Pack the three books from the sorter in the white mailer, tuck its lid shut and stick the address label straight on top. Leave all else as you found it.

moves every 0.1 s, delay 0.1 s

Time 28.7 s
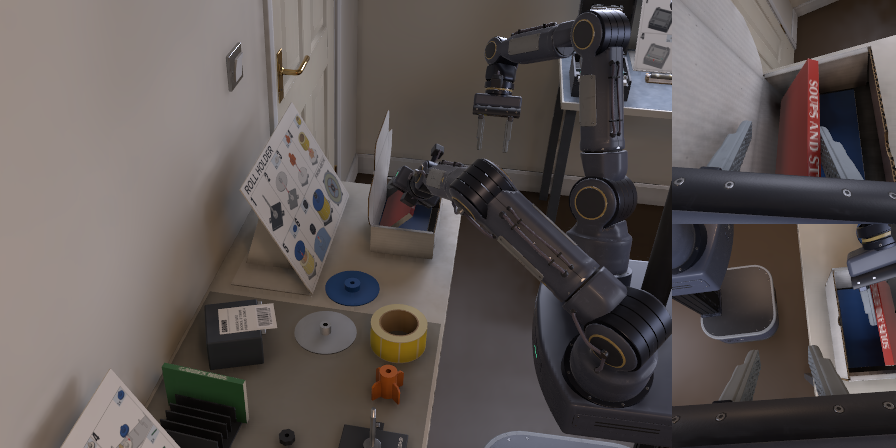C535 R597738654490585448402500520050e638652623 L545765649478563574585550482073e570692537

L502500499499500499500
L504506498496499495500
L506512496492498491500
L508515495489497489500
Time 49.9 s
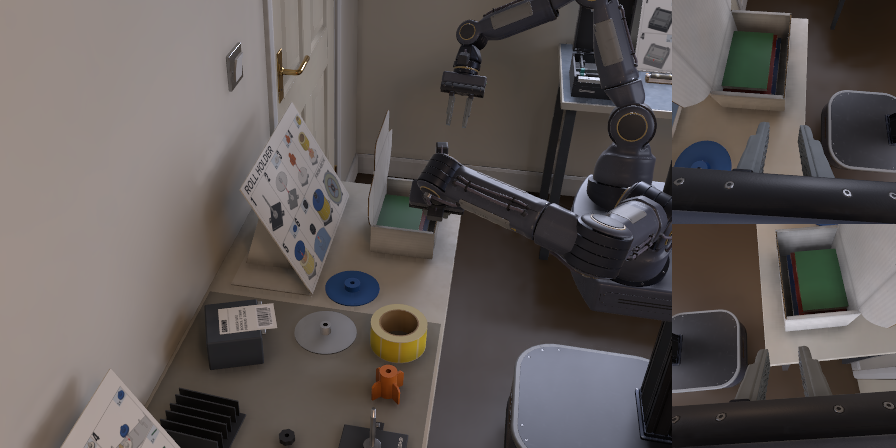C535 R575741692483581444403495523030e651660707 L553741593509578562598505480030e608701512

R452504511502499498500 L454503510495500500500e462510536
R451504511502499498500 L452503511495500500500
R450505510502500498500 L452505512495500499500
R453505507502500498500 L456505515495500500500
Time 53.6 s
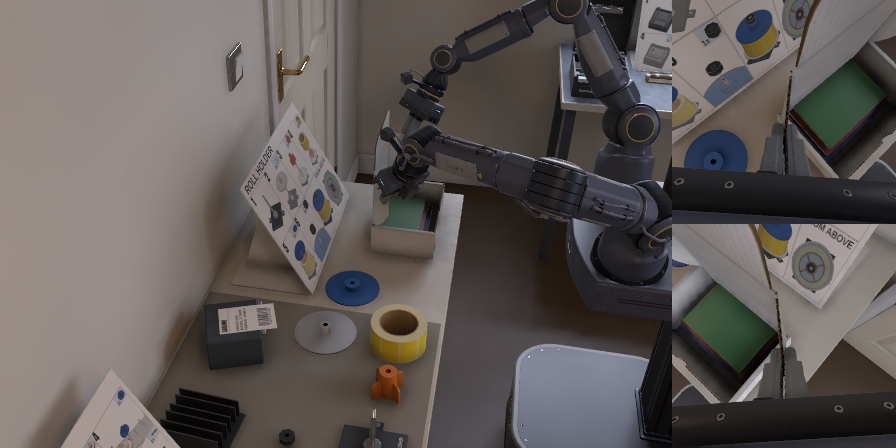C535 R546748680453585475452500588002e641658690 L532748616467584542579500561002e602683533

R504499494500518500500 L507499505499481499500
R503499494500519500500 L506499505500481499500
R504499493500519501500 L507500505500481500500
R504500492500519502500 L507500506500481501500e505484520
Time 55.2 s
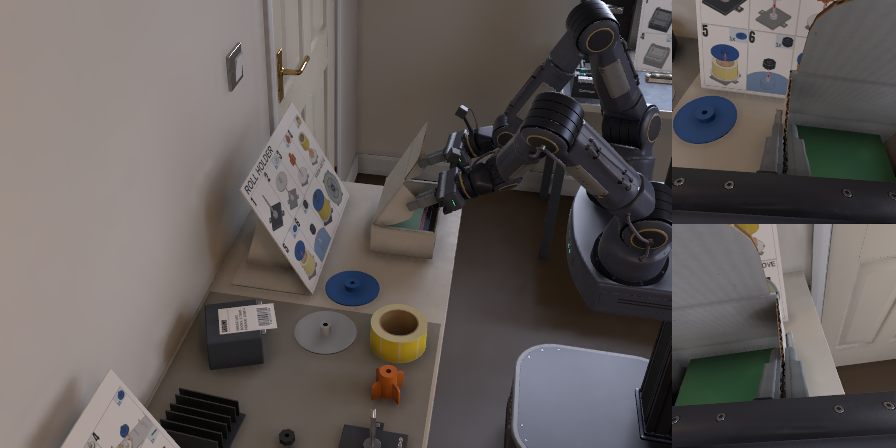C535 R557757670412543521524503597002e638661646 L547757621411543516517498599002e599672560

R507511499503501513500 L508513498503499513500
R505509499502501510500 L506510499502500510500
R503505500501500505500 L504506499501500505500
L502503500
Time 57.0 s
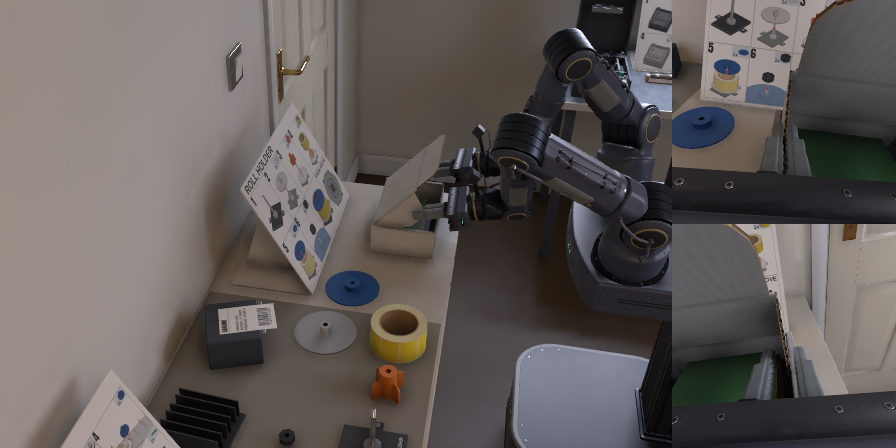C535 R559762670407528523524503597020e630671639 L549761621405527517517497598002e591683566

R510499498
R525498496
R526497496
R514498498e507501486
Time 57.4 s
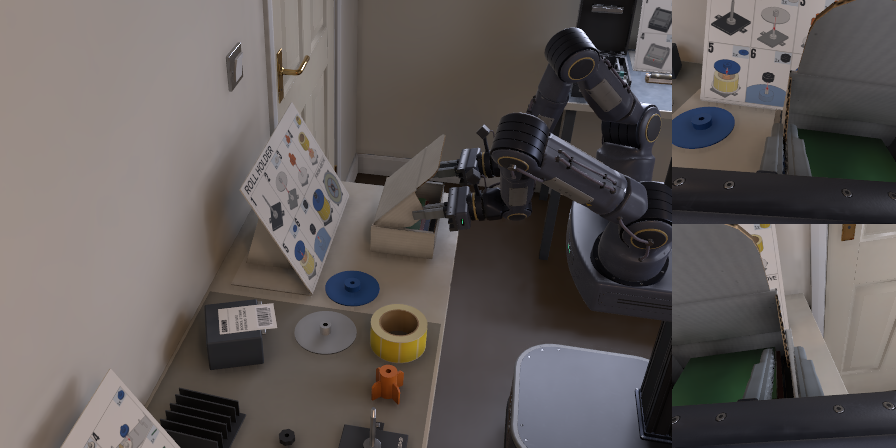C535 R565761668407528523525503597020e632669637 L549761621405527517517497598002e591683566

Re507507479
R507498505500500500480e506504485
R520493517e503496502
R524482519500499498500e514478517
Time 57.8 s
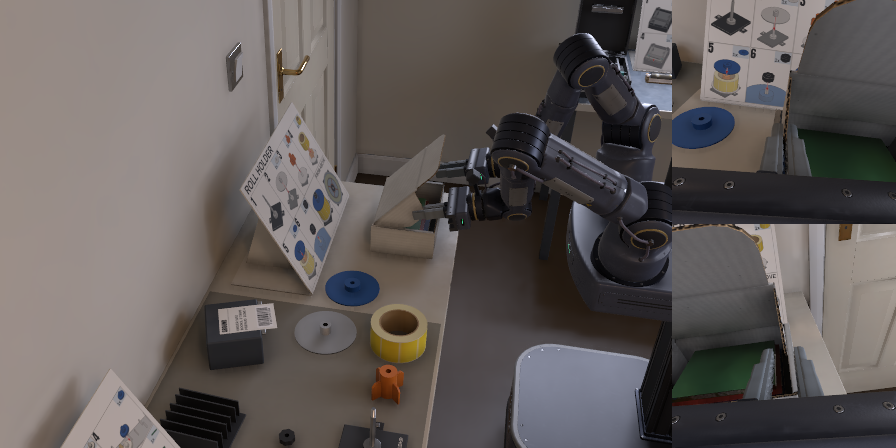C535 R569760670407528522524504597018e635670633 L549761621405527517517497598002e591683566

R516468508500499493500
R507457495500498488500
R504453487500497485500
R503455483499497485500
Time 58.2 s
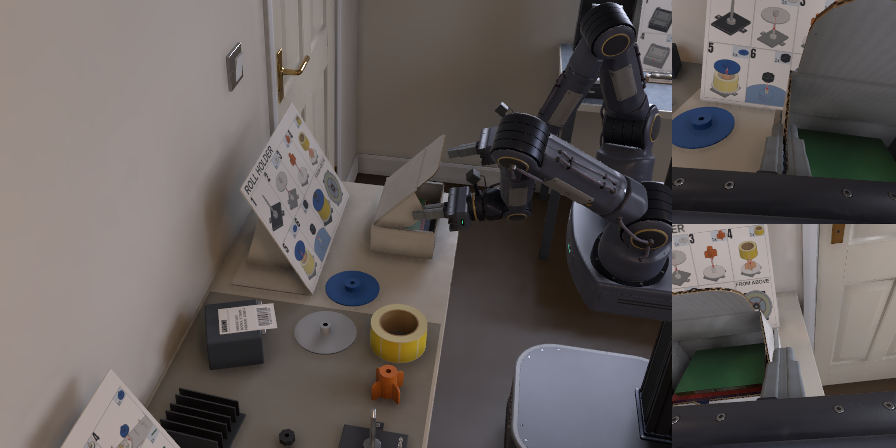C535 R575745672410540520522500598000e662649647 L549761621405526517517497598002e591683566

R502456480499496484500
R499459477498495483500
R492462471497494480500e525507473
R483476469497494480500e493508477
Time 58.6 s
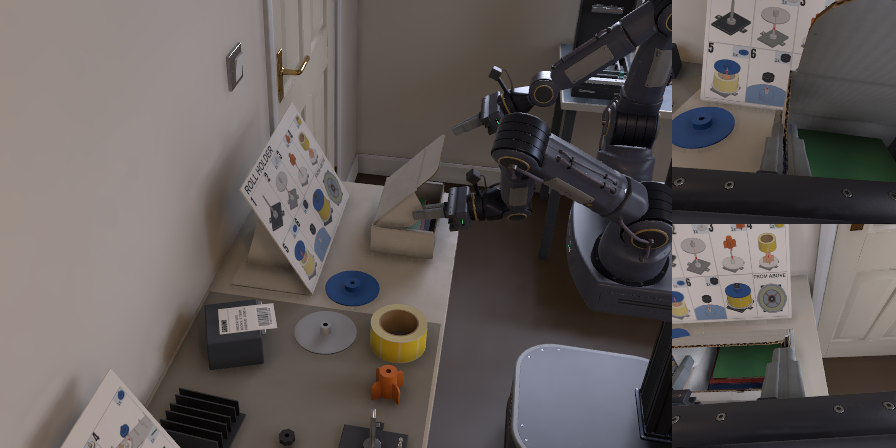C535 R575727662422561513514498599000e685648642 L549761621405527517517497598002e591683566

R473496469498495481500e465508483
R468512469497495483500e451509488
R469518473497496486500
R480518479498496490500
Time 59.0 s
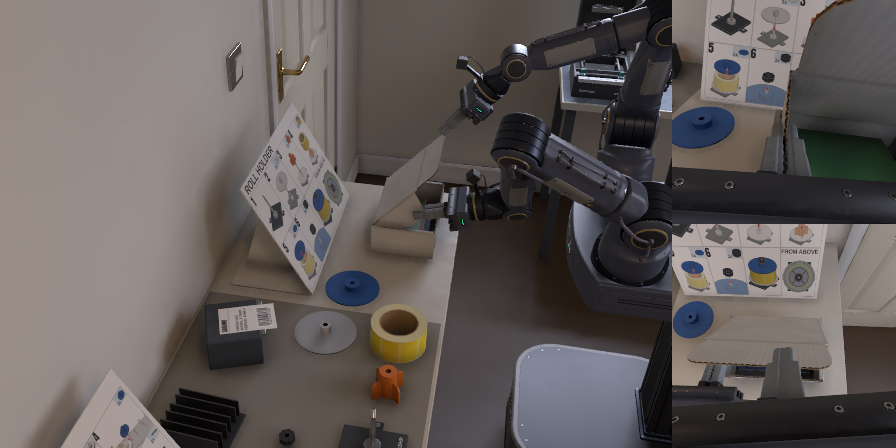C535 R562726649441581505506499600000e667652636 L549761621405527517517497598002e591683566

R498517487498498494500
R511516493499499499500
R516515496500500503500
R515515497500500504500
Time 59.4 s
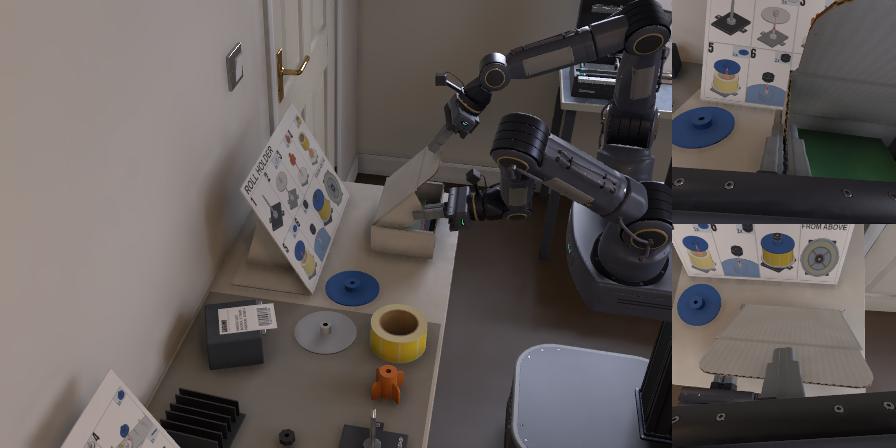C535 R561733643446584502504500600000e666653634 L549761621405527517517497598002e591683566

R513517498500500504500
R511519499500500505500
R509521500500500505500
R505522500500500504500
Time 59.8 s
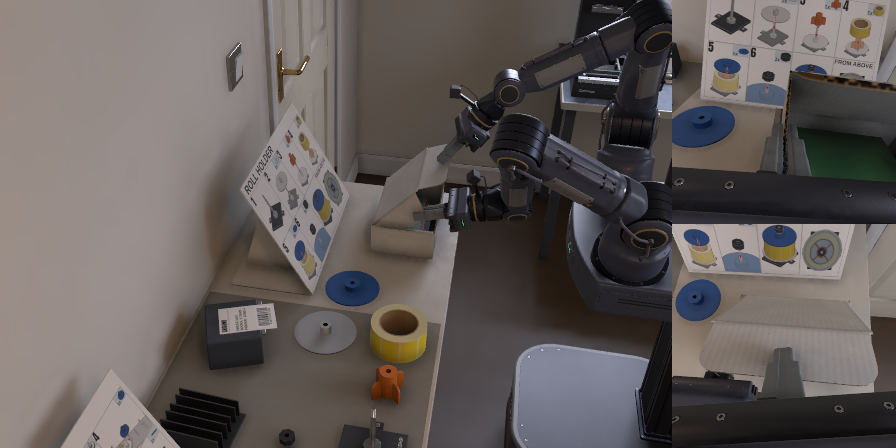C535 R566740642440580502504500600000e668652635 L549762620405527517517497598002e590683566

R501522501500500504500
R500518501500500503500 L500499500500500499518
R501509501500500501500
hold
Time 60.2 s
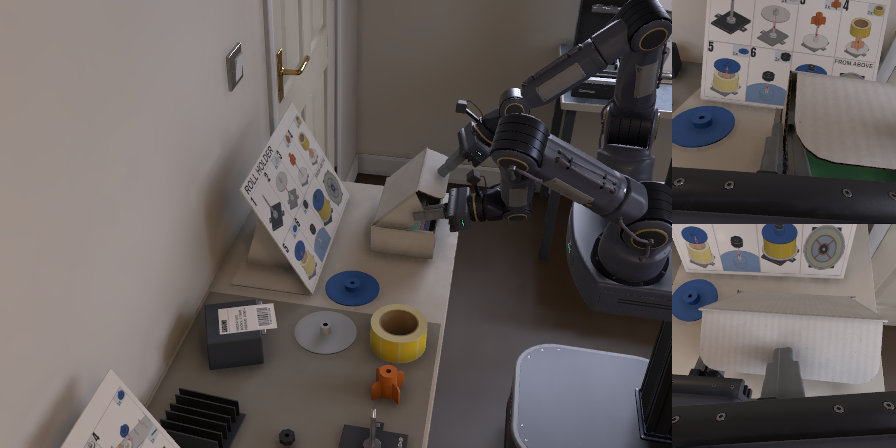C535 R566748642435576502504500600000e664653637 L549762620405527517517497598002e590683566

hold
hold
hold
L508499498
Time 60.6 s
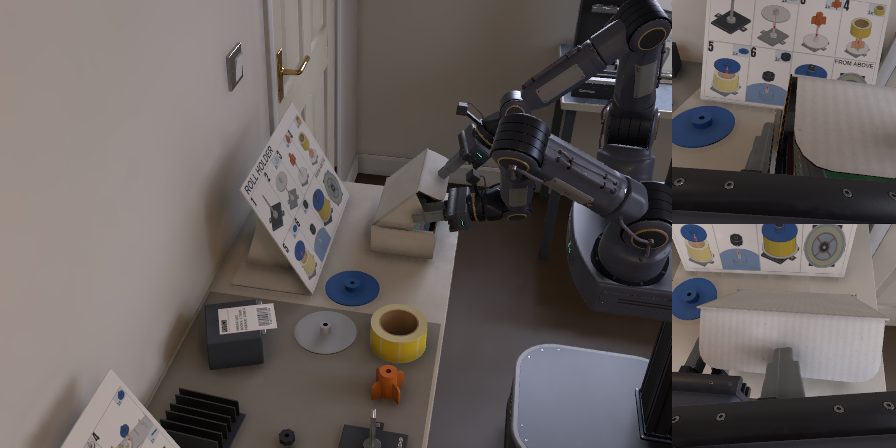C535 R566748642435576502503500600000e664653637 L549761620405527517517497598020e591683565

L522498495
L530495487500500500480
L525492474
L510490472499502496500e518482466
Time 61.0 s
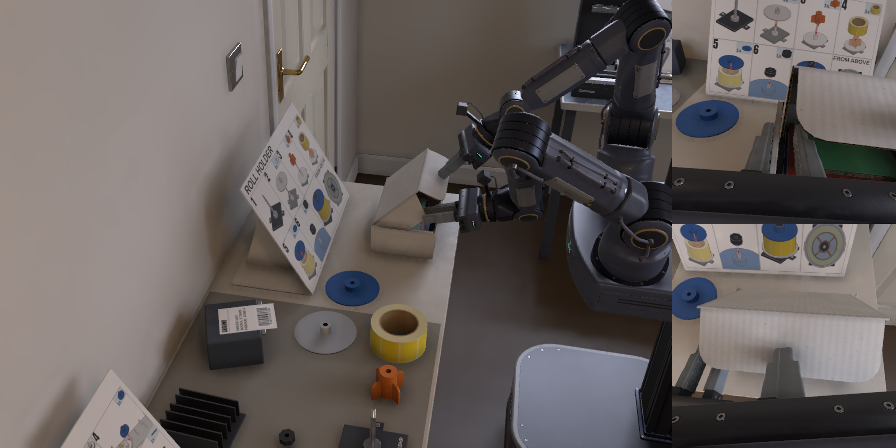C535 R566748642435576502503500600000e664653637 L558760616406528518517497598020e592681563

L486490484495506490500e534468457
L470490497492510486500
L465490505491514483500
L466490509492516481500
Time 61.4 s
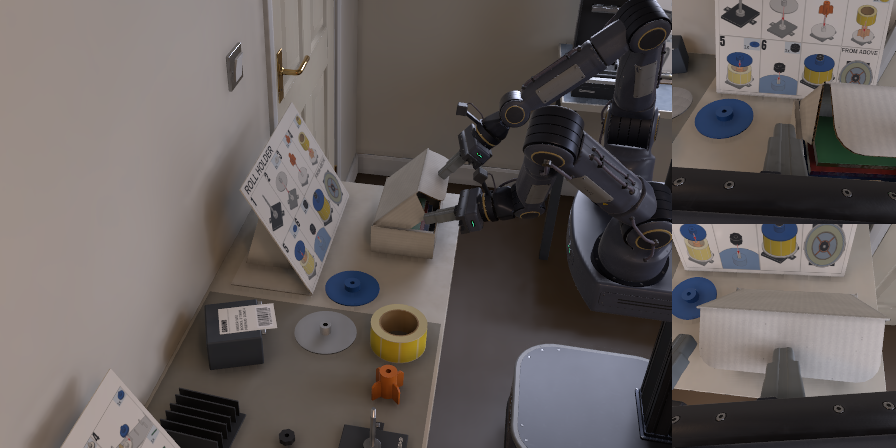C535 R566748642436576502503500600000e664653637 L550756610413544524527501596000e608667548

L472491509494514483500
L482492508497510488500
L489495507499507492500
L491497506499507493500
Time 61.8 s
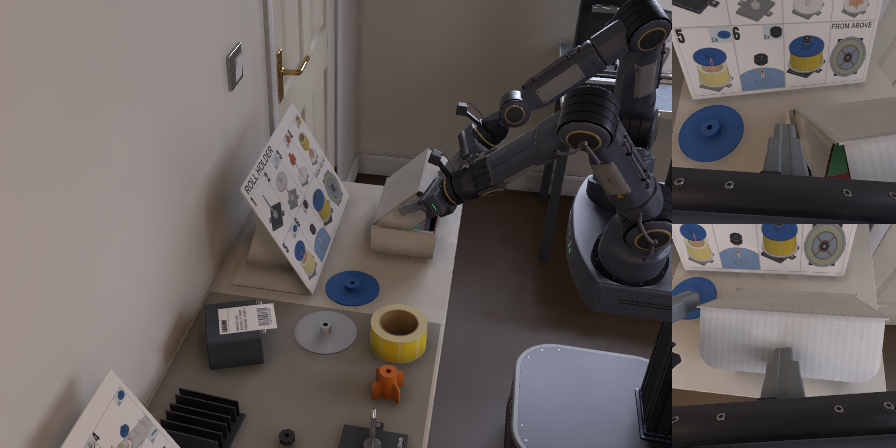C535 R566748642436576502504500600000e664653637 L540753613430563534545500590000e615661551

L492498505499507493500
L491497506499506494500
L491498506499506494500
L491496509499508492500
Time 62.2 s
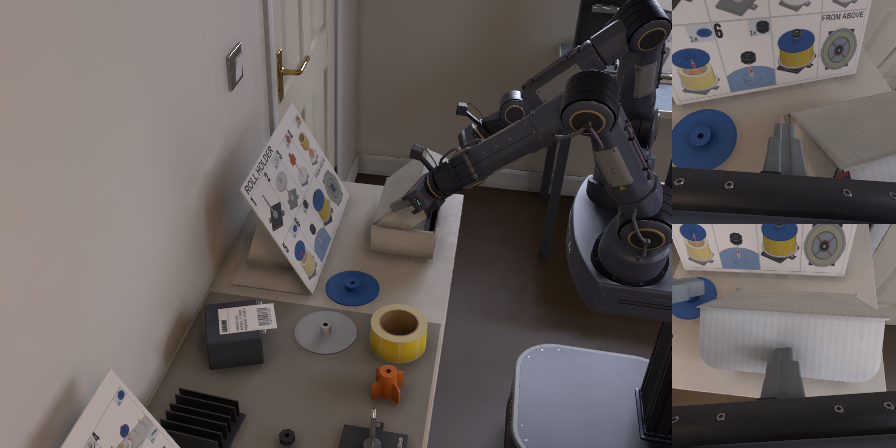C535 R566748642436576502504500600000e664653637 L535753616441570540553497585000e617657564

L490493517499513488500e500500558
L491494523499517485500e488511547
L498498532500520482500e478519534
L508502542502521480500e473525525
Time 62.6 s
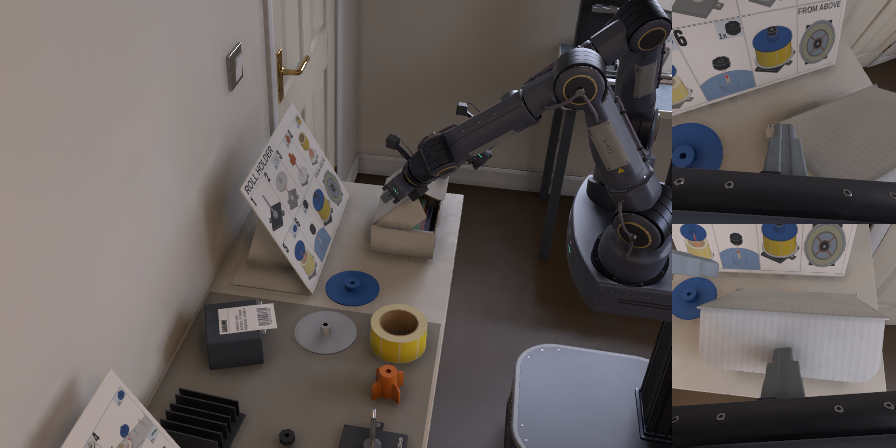C535 R566748642436576502503500600000e664653637 L531750624464579549568486572000e613660584

L516504545503521481500
L519504541504518485500
L520507527504512490500
L520512510
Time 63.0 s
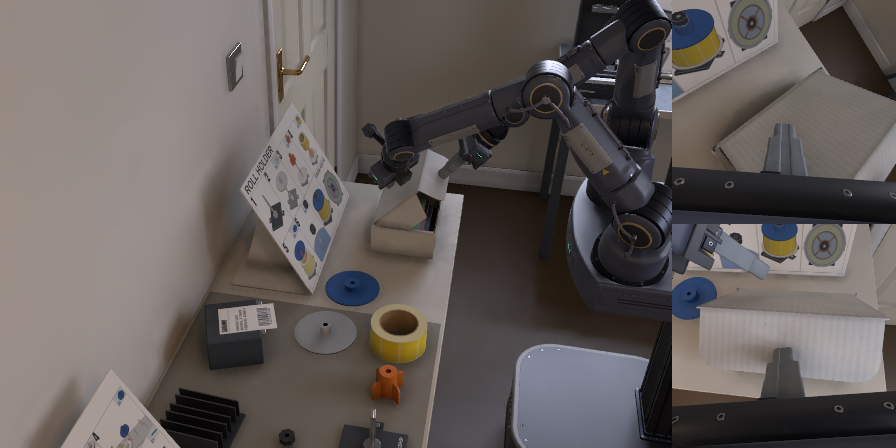C535 R566748642436576502504500600000e664653637 L537752642501581558579464549000e604670591

R501507500500500501500 L516512500501501499500
R502517500500500502500 L511507499
R500520500500500502500 L507505499
R496517501500500503500 L506504499
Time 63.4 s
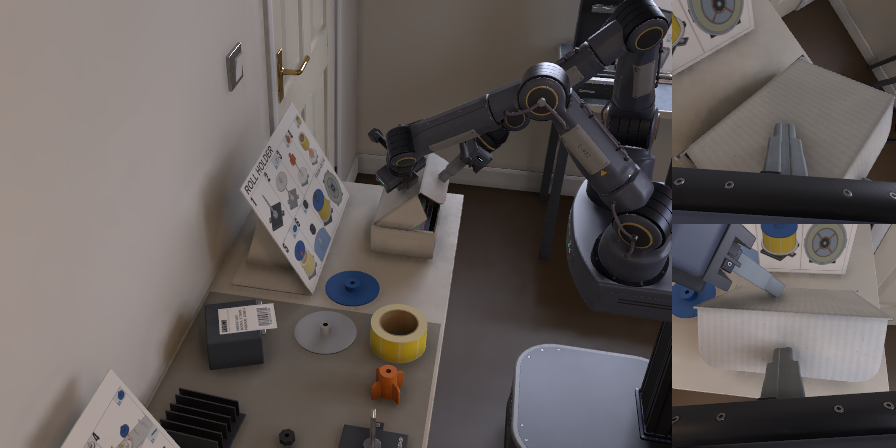C535 R567753642435576502504500600000e659653639 L543757643504580559580462547000e605669591

R495513502500500504500 L506504499
R494511502501500504500 L506505499
R494509502501500504500 L506505499
R493506502500500503500 L505505499
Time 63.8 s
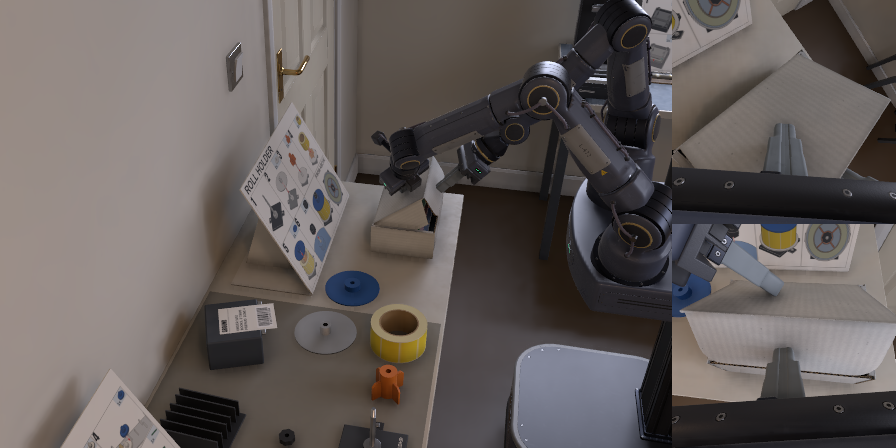C535 R565759643431572502503500600000e653655642 L544758642503580560580462547000e606668590

R495504502 L504504499
hold
hold
R499501499500500501500 L504504500
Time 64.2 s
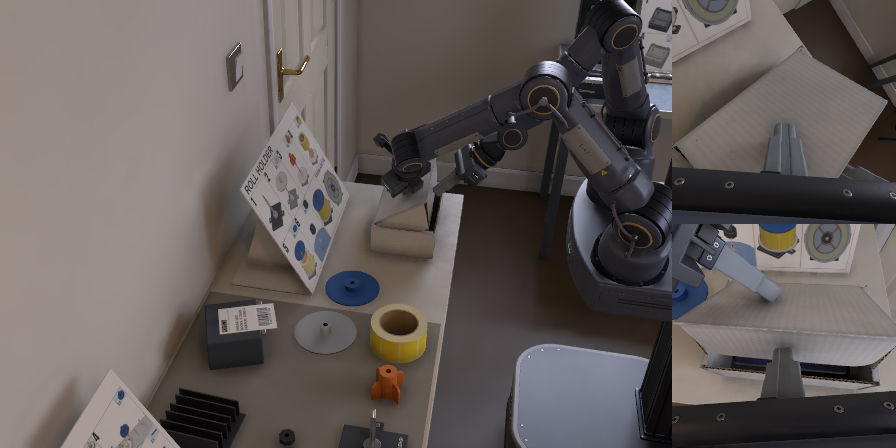C535 R564761643430571502503500600000e651655643 L545759642504580560580462547000e606668590

R500505499 L505506500
R502507499 L506508499
R503508500 L507509499
R505510500 L507510498
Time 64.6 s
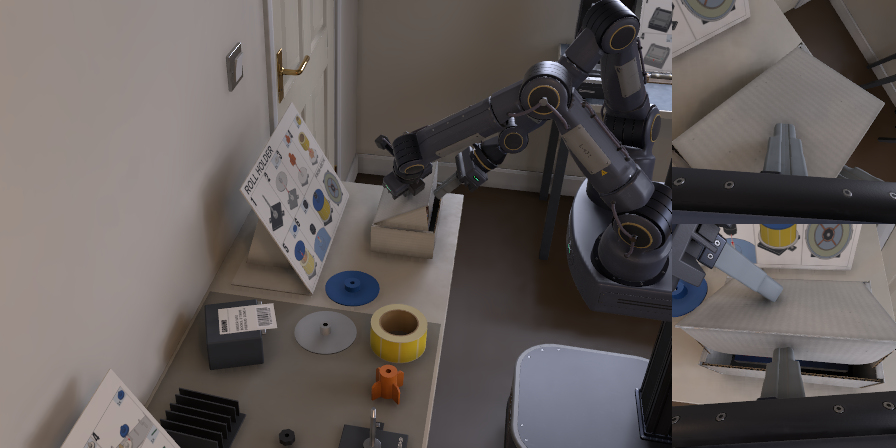C535 R565763642430571502503500600000e649656643 L546761642504580560580462547000e606668590

R507510500 L507511498
R511501499500500500500 L507513498499501499500
R515490501 L507513498
R516482510 L506513498
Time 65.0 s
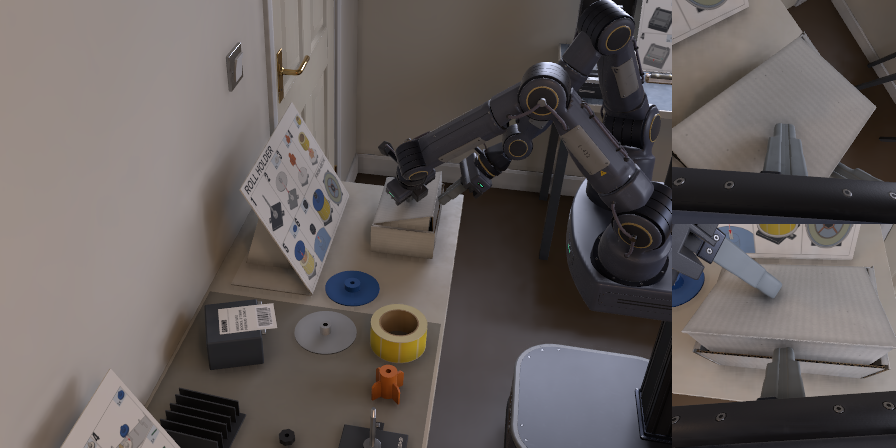C535 R569765642430571502503500600000e650655643 L548765642504580559580462546000e605669590

R515478519 L505512499
R511479520 L504511499
R508484515 L503509499
R505491509 L502505499500500500500
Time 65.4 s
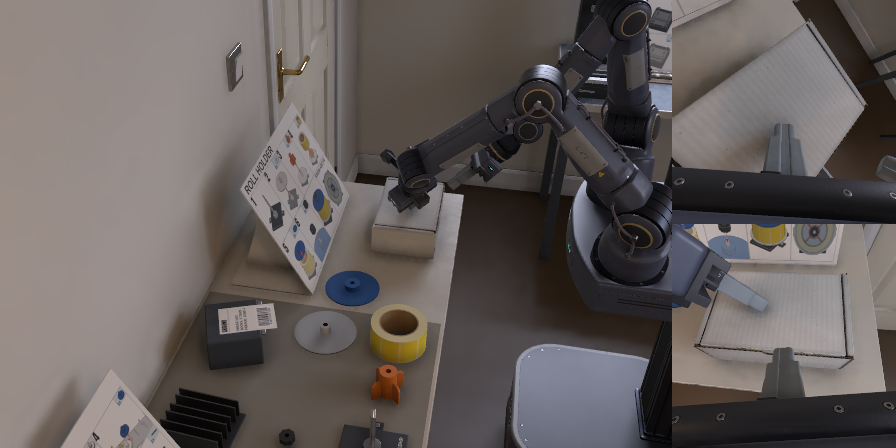C535 R574757649430571502503500600000e659649651 L549770641504580559580462546000e603670590

L502503500
hold
hold
hold
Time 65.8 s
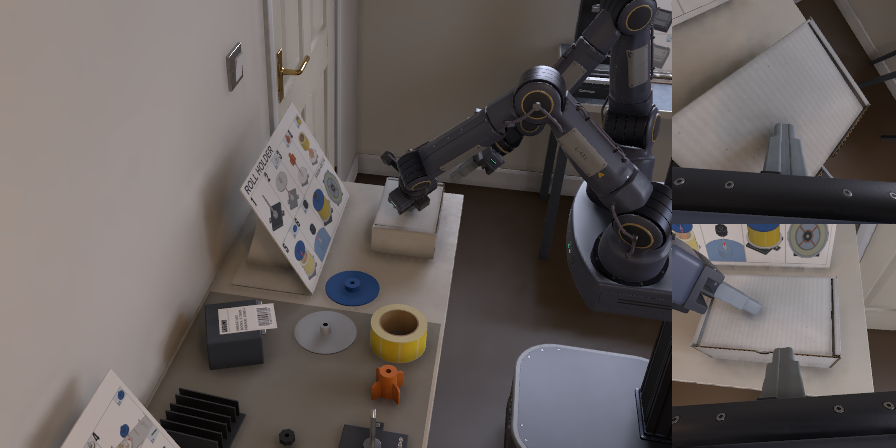C535 R575756651430571502503500600000e660649651 L549770641504580560580462546000e603670590

R504495516500500500540 L502488499
R506490533500500500540 L499475495498500501536
R509486545500500500540 L486474481495501507500e510488492
R509485549500500500540 L473484464492501512500e504493489
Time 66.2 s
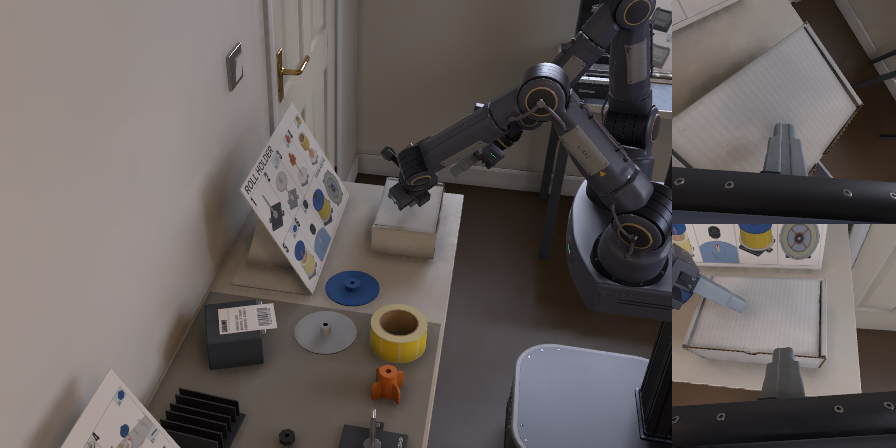C535 R576753660430571502503500600000e663646664 L548763640503582558581464547000e607667589

R509485551500500500540 L463494452490502515500e500498490
R509485551500501500540 L460502447488502517500e496502493
R508487545500501500540 L460505446487502517500e494503494
R507489534500500500528 L462504448487502517500e493505494
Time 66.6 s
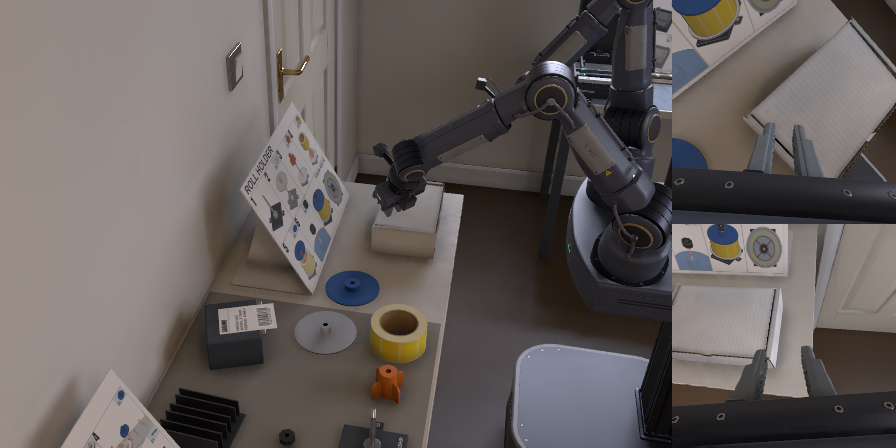C535 R580747682430571502504501600050e673645683 L532762618485588544587491548032e606666585

R504493520 L460505446486502517500e492508500
L460504446485502516500e490510502
L461503447485502516500
R501500499 L461503447485502516500e487513498
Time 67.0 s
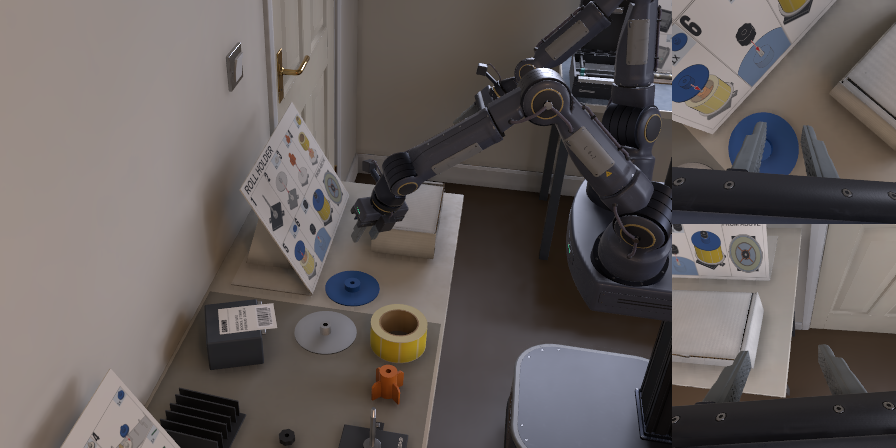C535 R581744690430571502503501600070e676646687 L515764595464590526587522543036e602670584

L460503446485502515500e485517499
L461503447485501515500
R501499500 L461502447485501515500
L461502447484502514500
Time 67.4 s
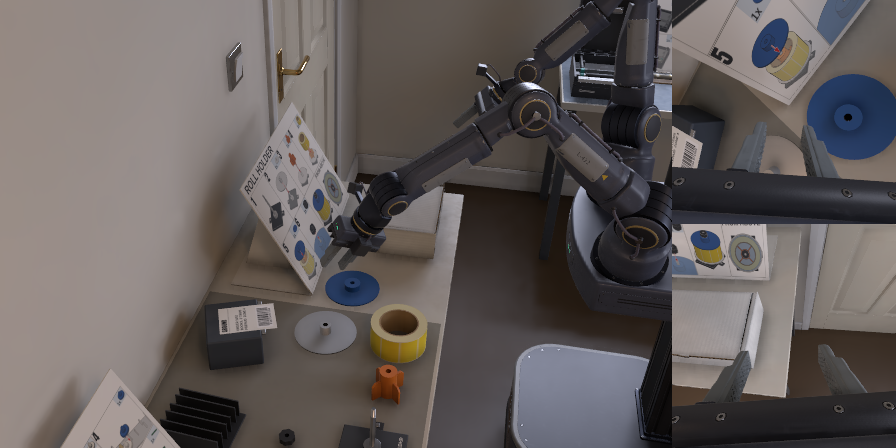C535 R581745690430572502504501600070e676646687 L497766571445583507580550532036e595678581

L463502449485502513500
L464502451485501513500
L470501459488500510500
L478500470491500507500
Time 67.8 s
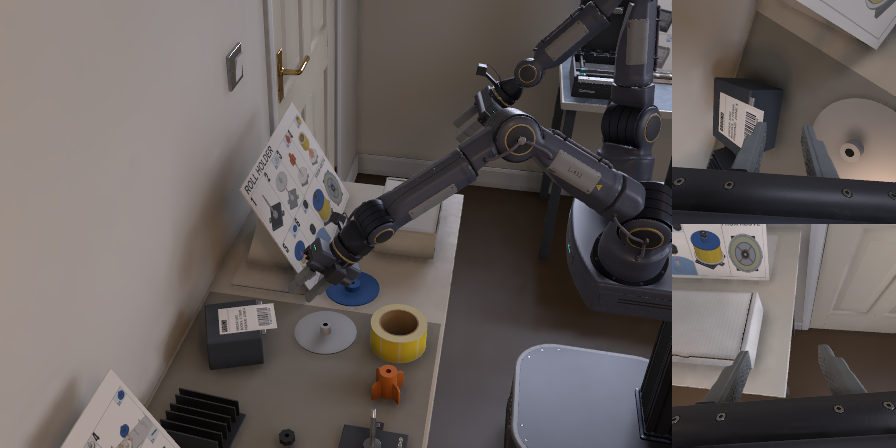C535 R581745690430572502504500600070e676646687 L481767549431572491570569516036e587689575

L489499484495500505500
L498499495
hold
hold
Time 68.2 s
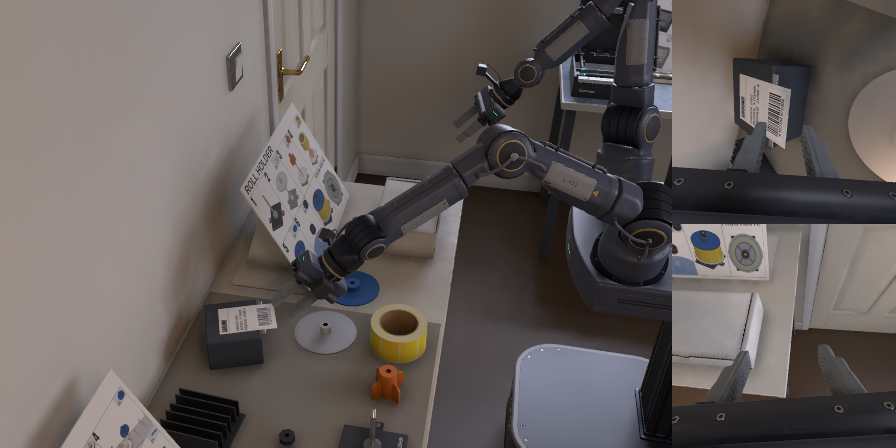C535 R581745690430571502504500600070e676646687 L476767543427567487566574512036e586691573

hold
hold
hold
R501499499
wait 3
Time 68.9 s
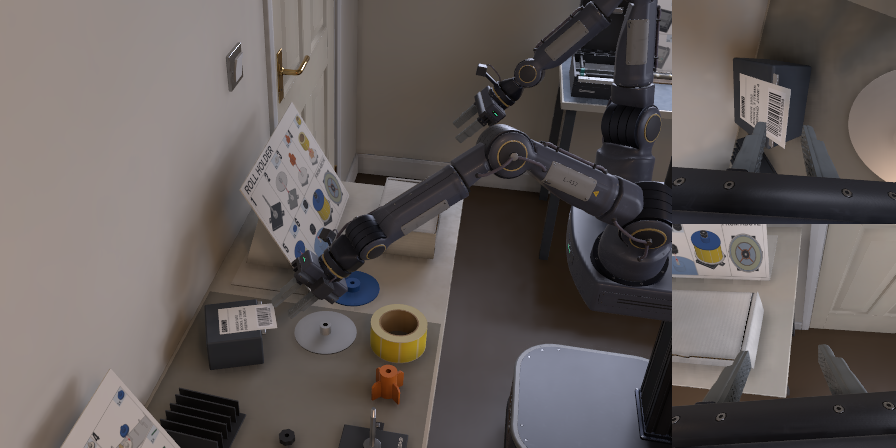C535 R581745689430572502504500600070e676646687 L476767543427567487566574512036e586691573

L494505500
L488511500500501500500
R501499500 L487512499
L488506499
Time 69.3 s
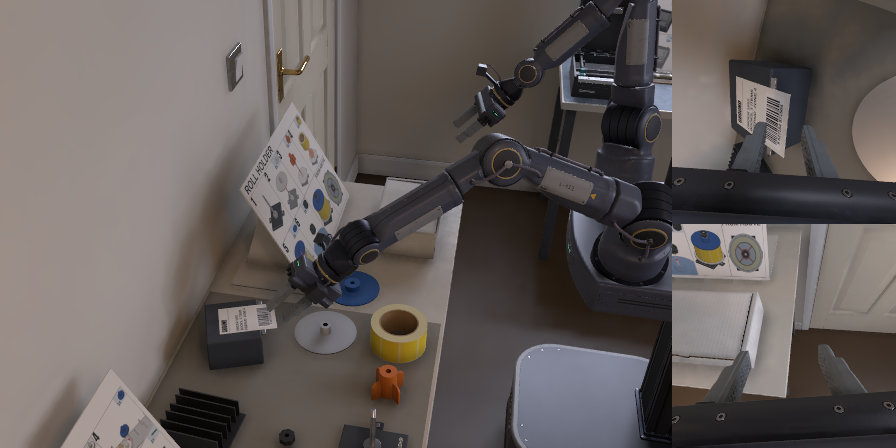C535 R581745689430572502504500600070e676646687 L472771543427567487566574511036e583698572

L491500499
L493493499
L496487499
L500486500
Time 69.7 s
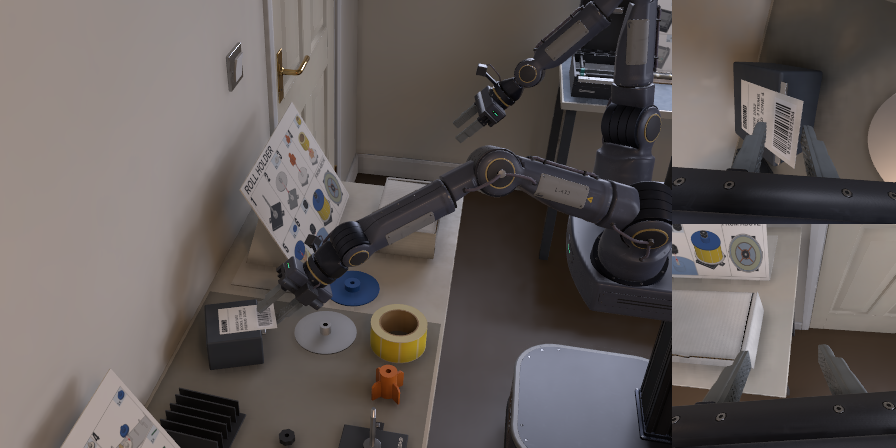C535 R581745689430572502504500600070e676646687 L469769542427567487567574511036e582702572

L501489500
hold
hold
L501499500500500500464
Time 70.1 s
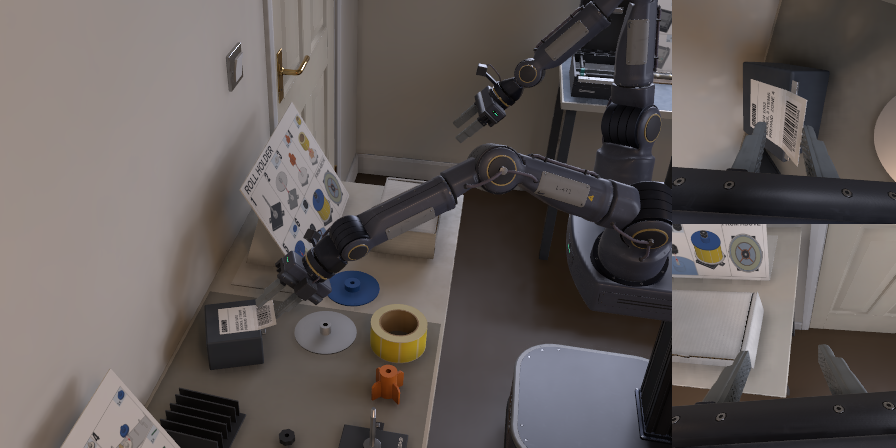C535 R581745689430572502504500600070e676646687 L468767542427567487566574511036e582701573

hold
hold
hold
hold
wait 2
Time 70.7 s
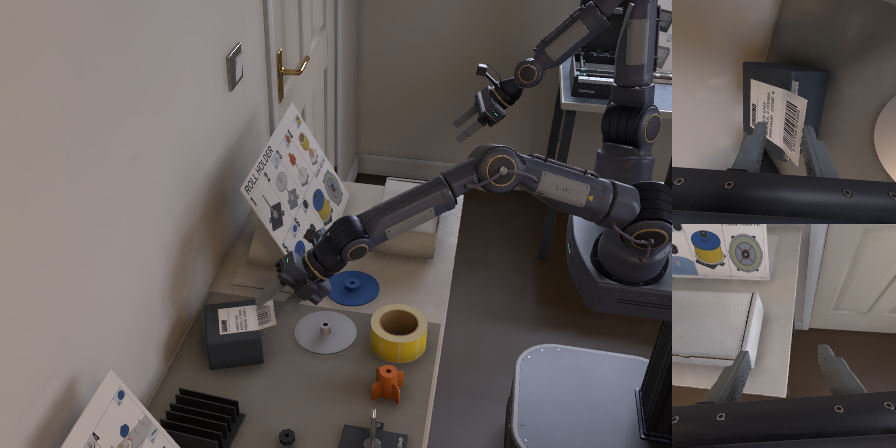C535 R581745689430572502504500600070e676646687 L468767542427567487566574511035e582701573

hold
hold
hold
hold
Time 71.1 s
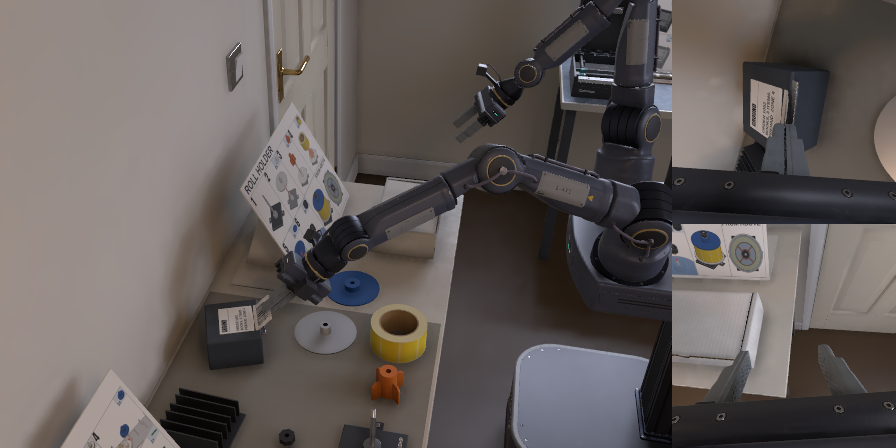C535 R581745689430572502504500600070e676646687 L468767542427567487566574512000e582701573

hold
L500485500
L498470500
L497461500
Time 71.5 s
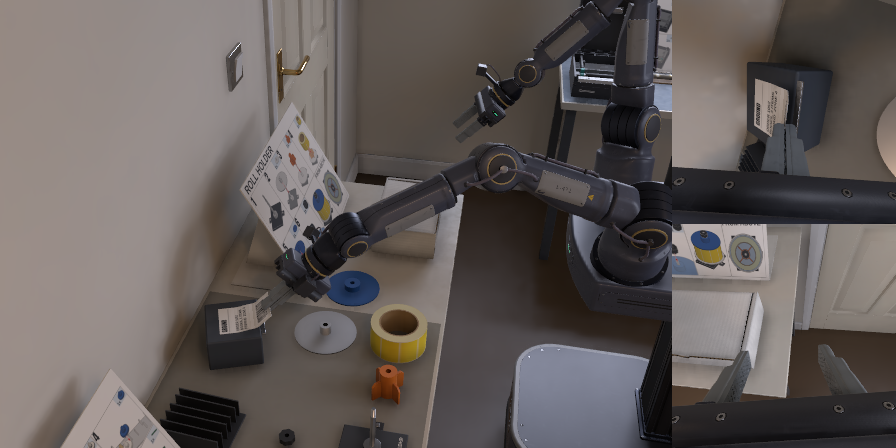C535 R581745689430572502504500600070e676646687 L468760542427567487566574512000e583699573

L499463501
L502463503500501501500
L509466508500503501500
L525479518500506500500
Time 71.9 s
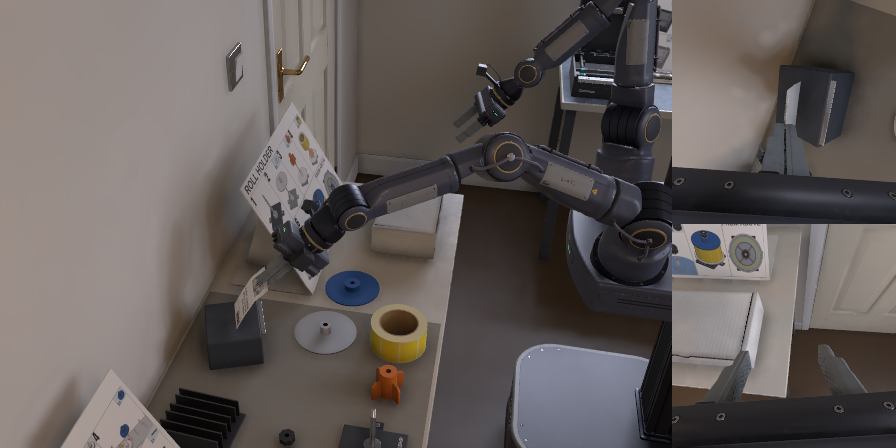C535 R581745689430572502504500600070e676646687 L469745544427567489566574510000e586692574

L539493527500509499500
L546500533500511499500e533452497
L551502538500513499500e537453488
L552502541500512499500e536460488
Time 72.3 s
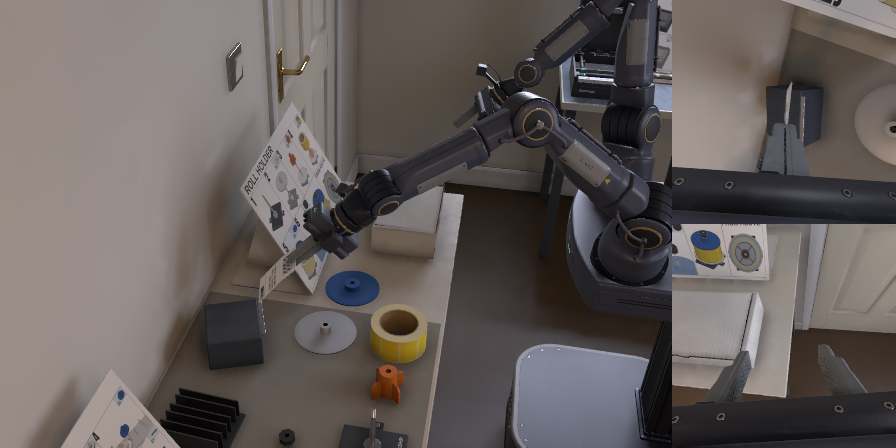C535 R581745689430572502504501600070e676646687 L488744558426567501567574499000e600670573

L549502543500510500500e533469491
L545502546500508500500e529476497
L544502548500506500500e527480503
L540502549500505500500e523484511
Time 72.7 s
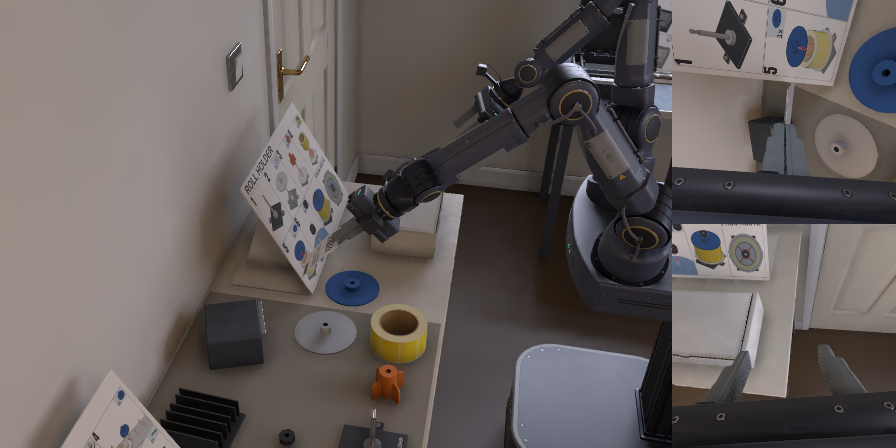C535 R581745689430572502504500600070e676646687 L507745577426567509566574491000e614659571

L539502552500504500500e521487520
L536502550500502500500
L535502553
L534502553500501499500
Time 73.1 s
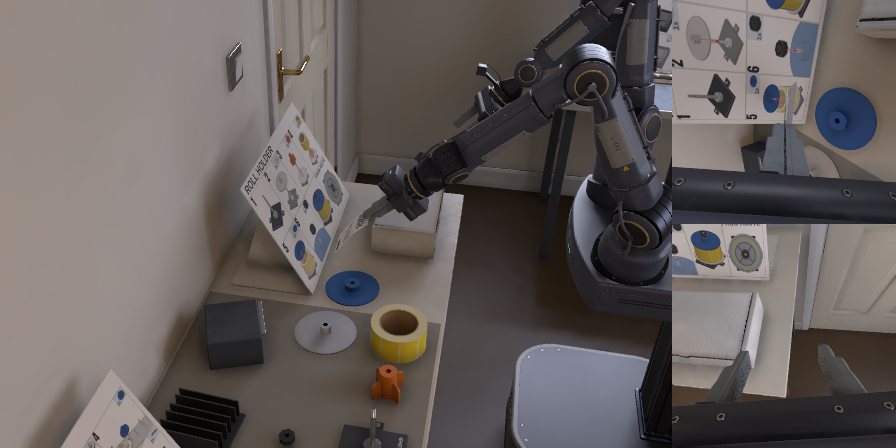C535 R581745689430572502504500600070e676646687 L524746601427567513566574488000e624654582

L534502552500501500500
L535502554500501500500
L533502552500501500500
L534502554
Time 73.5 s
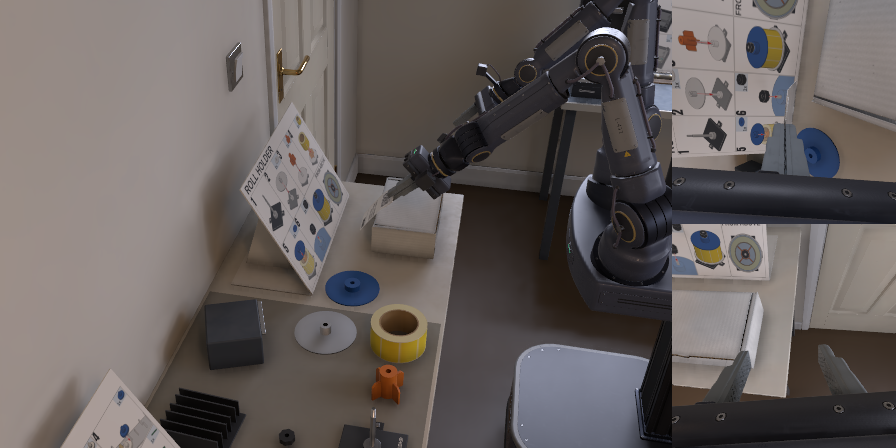C535 R581745689430572502504500600070e676646687 L538747624427567514566574487000e637654604

L534502553500501500500e550521561
L529501546e546524549
L523501535500501500500e538524537
L514500520e524517522
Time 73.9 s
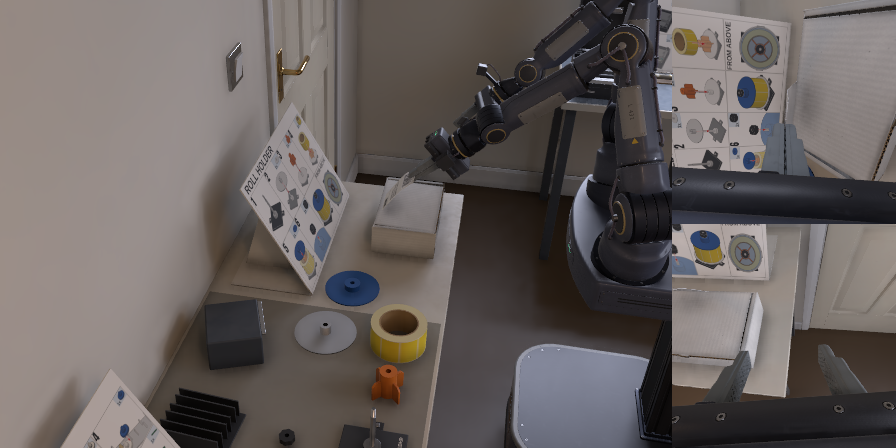C535 R581745690430572502504501600070e676646687 L550748644427567514566574486000e657664626

L505499507e509506508
L501500500e500501501
hold
hold
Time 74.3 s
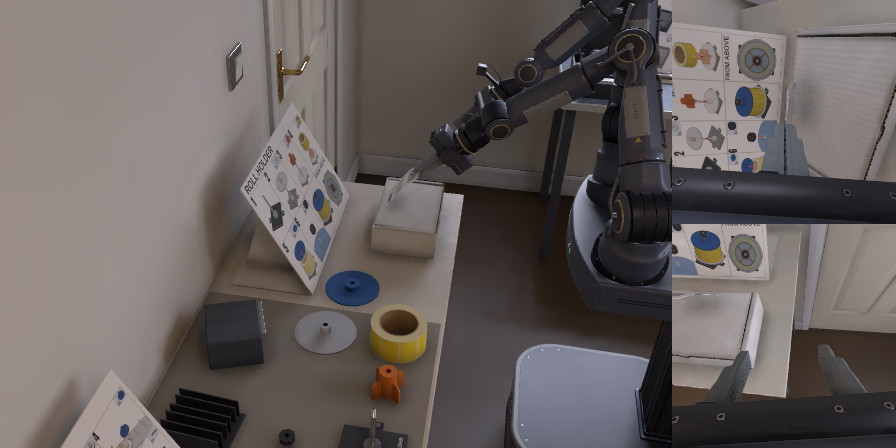C535 R581745690430572502504501600070e676646687 L552748646427567515566574486000e659666628

hold
hold
L500499498
hold
hold
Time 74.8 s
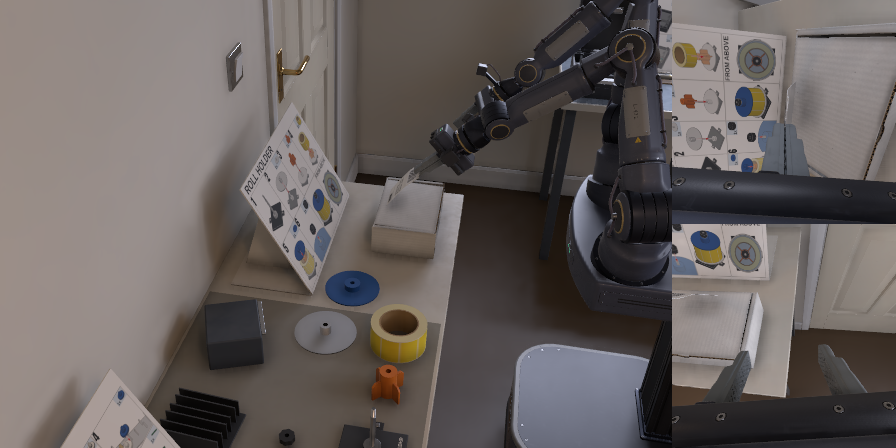C535 R581745690430571502504501600070e676646687 L552748646427567515566574486000e659665628

L501507499
L501515498
L505517497
L510516497
